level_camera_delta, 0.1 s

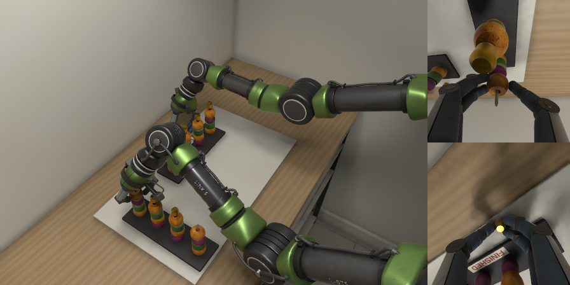R -102 871 933, 0 100 -1, 91 0 41, 12, tips 0 -15 146, 12 16 146, -12 13 147. L -213 778 576, -24 94 24, -71 0 -70, 31, tips 0 24 145, 12 -24 146, -12 -24 146. Base. Camera 900, 0 71 70, 100 0 0

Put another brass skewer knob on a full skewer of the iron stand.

R500500500500500500488t500504500i500496501m500497500 L500487499500500500506t500503500i500496500m500496500 B500500500
